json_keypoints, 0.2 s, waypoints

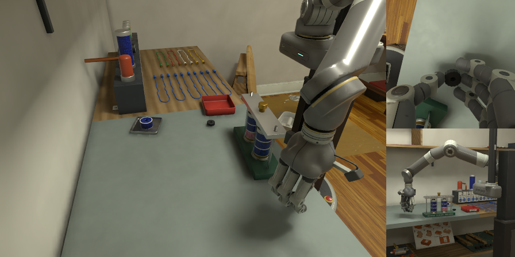R 443 567 74, -1 -1 -100, 94 33 -1, 26, tips 0 -22 176, 30 17 176, 0 27 179, -30 17 177. Base. Camera 781 907 548, -19 -81 -56, -97 23 -1
{"arm": {"points": [444.0, 567.6, 193.8, 421.8, 559.0, 74.0, 464.9, 574.2, 73.6], "thumb": [0.0, -21.7, 175.6], "index": [30.3, 17.0, 176.5], "middle": [0.0, 27.3, 179.5], "ring": [-30.3, 17.1, 176.9]}, "base": [0.0, 0.0, 0.000]}

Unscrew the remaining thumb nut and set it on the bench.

{"arm": {"points": [444.6, 570.7, 163.0, 429.2, 571.1, 43.0, 459.3, 570.5, 42.9], "thumb": [0.0, -15.4, 173.6], "index": [30.3, 16.7, 176.4], "middle": [0.0, 13.7, 175.6], "ring": [-30.3, 16.9, 177.0]}}
